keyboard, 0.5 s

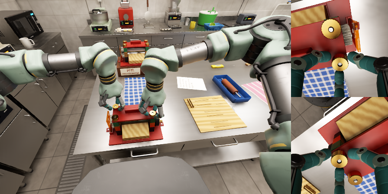R 32 414 317, 0 100 0, -55 0 83, 33, tips 0 -25 147, 21 12 146, -21 12 146. L -139 413 355, 0 100 0, -91 0 -41, 34, tips 0 24 147, 22 -12 146, -21 -13 147. Base. Head -7 45. Camera 570, 0 71 71, 100 0 0

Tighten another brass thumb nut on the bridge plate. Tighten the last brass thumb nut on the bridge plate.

R> f1 e2 x10 thumb 0 6 -1 index -6 -3 -1 middle 5 -3 -1 L> e2 x21 thumb 0 -4 -1 index -7 4 -1 middle 5 3 -1
